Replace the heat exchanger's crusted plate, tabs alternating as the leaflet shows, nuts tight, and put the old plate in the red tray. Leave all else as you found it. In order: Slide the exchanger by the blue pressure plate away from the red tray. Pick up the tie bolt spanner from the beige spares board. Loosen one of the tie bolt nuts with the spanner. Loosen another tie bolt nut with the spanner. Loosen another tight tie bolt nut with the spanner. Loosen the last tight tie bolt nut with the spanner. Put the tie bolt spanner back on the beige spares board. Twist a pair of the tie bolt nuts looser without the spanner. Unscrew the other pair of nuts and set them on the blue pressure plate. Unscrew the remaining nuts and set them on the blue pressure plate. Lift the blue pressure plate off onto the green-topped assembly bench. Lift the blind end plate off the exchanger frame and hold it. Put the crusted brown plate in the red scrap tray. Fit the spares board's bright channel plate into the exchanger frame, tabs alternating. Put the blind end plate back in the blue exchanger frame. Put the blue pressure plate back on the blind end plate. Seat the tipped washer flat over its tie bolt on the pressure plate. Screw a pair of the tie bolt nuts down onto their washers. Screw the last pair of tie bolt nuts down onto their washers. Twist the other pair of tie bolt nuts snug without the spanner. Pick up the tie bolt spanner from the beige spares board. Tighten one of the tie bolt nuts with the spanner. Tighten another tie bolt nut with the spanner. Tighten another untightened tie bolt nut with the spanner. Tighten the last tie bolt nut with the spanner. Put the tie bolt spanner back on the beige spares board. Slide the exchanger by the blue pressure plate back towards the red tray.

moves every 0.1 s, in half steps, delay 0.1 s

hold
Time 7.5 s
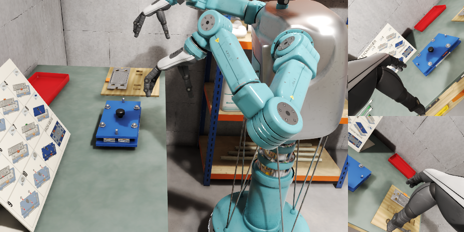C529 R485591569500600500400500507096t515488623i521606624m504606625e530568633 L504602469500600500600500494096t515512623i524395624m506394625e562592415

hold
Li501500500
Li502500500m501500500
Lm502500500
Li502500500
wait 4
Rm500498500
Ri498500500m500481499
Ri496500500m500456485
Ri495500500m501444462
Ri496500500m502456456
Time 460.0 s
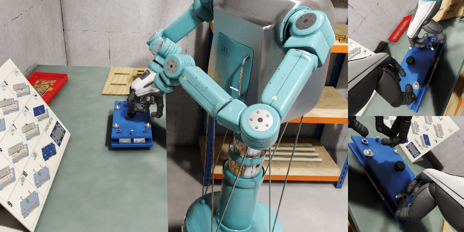C529 R480644524500600500409500458009t517529607i518563608m506544574e492610607 L487634490500600500592500460013t517473607i517433608m506456574e559605431

Rt501503500i501495500
Rt500501500i500499500
Rt500501499i500498499m500500499
Rt500503498i500497498m500500497
hold
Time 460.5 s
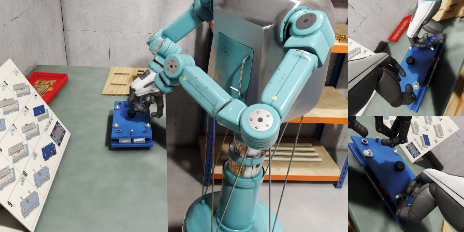C529 R480644524500600500409500458008t517530607i518561608m506544574e492610607 L487634490500600500592500460013t517473607i517433608m506456574e559605431

Rt501504498i501495498m500500497
Rt500503498m500500497
Rm500500497
Rm500500497
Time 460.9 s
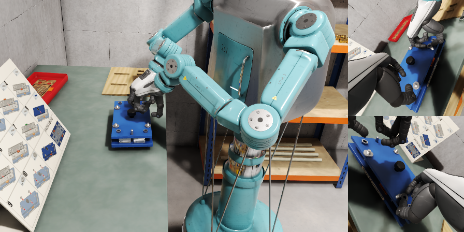C529 R480644524500600500409500458007t518530607i518561608m506544570e492610607 L487634490500600500592500460013t517473607i517433608m506456574e559605431

R500500500
R500496500m500500497
R500490500
R500484500i501495498m500501498
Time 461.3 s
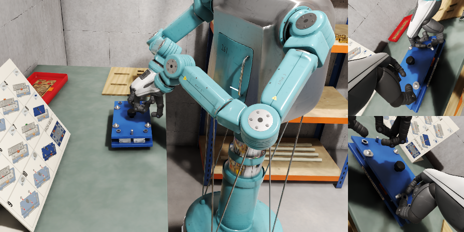C529 R480643525500600500409500458007t518531607i518561609m506544567e492610606 L487634490500600500592500460013t517473607i517433608m506456574e559605431

R500480500t500501499i501496498
R500482500t499501499m500500501
R501486499m500499502
R514492491
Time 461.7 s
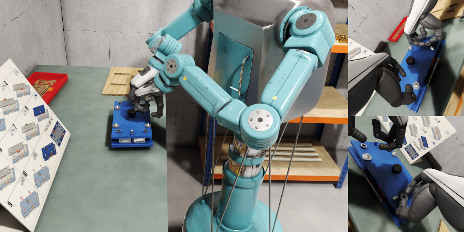C529 R480640524500600500409500458007t518531607i518561609m506544566e491609606 L487634490500600500592500460013t517473607i517433608m506456574e559605431

R526498484
R522502485
hold
hold
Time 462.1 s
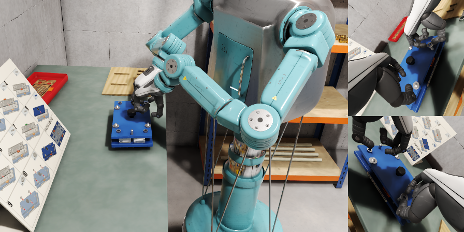C529 R483639522500600500409500458007t517531607i518561609m506544567e492611602 L487634490500600500592500460013t517473607i517433608m506456574e559605431

R500500500
hold
R501502499
R501504499
R501506499
R501506499
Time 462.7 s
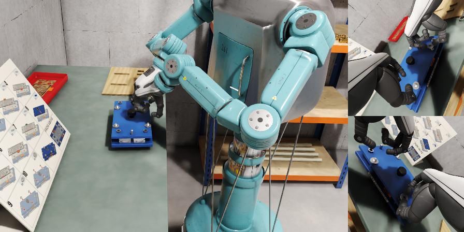C529 R484640522500600500409500458007t517531607i518561609m506544567e492611602 L487634490500600500592500460013t517473607i517433608m506456574e559605431

R500506500
R500506500
R499508501
R500508500
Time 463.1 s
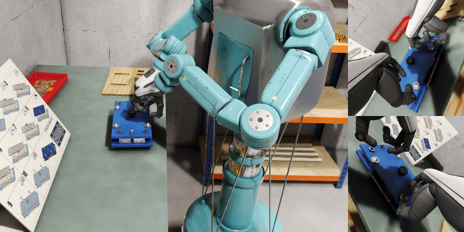C529 R484641522500600500409500458007t517531607i518561609m506544567e492612602 L487634490500600500592500460013t517473607i517433608m506456574e559605431

R500508500
R500506500
R500506500
R500506500
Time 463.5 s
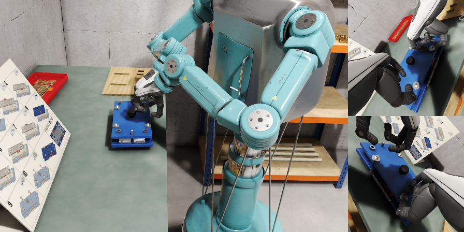C529 R484643522500600500409500458007t517531607i518561609m506544567e493612603 L487634490500600500592500460013t517473607i517433608m506456574e559605431

R500506500
hold
hold
hold
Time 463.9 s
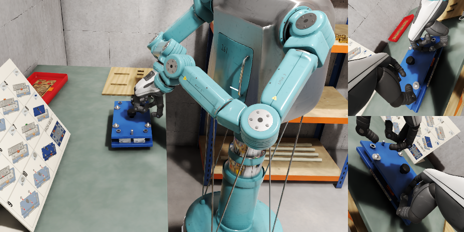C529 R484644522500600500409500458007t517530607i518561608m506544567e493612603 L487634490500600500592500460013t517473607i517433608m506456574e559605431

Rt500501499i500498499 Li500501500
Rt500501500i500499500
Rt500499500i500501500
Rt500498500i500502500
Rt500497500i500503500
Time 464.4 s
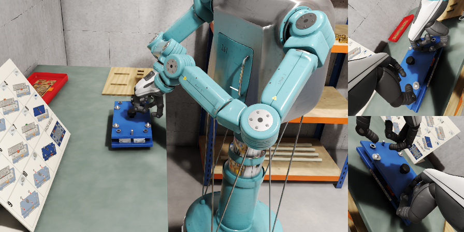C529 R484644522500600500409500458007t517530607i518562609m506544567e493612603 L487634490500600500592500460012t517473607i517434608m506456574e559605431

Rt500497500i500505500m500500502
Rt500499500m500500505
Ri499502499m500500505
Rm500500505
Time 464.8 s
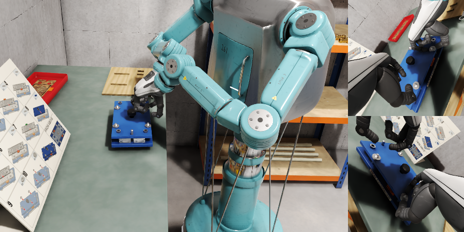C529 R484644522500600500409500458012t517527607i518567609m506543570e493612603 L487634490500600500592500460012t517473607i517434608m506456574e559605431

R500498500
R500490500
R500482500
R501476499 L494500497500496500500
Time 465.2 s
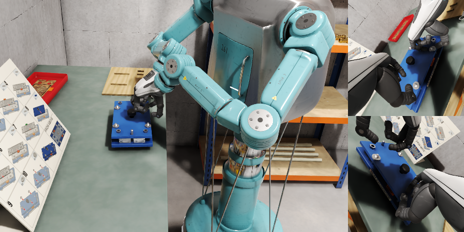C529 R484642522500600500409500458012t517528607i517567608m506543574e493612602 L487634490500600500592500460012t517473607i517434608m506456574e559605431

R500470500 L487498493500488500500
R493474502500488500500 L480496489500482500500
R483484503500464500500e479464537 L474498487500478500500
R472492507500442500500e476448563 L471500487500476500500
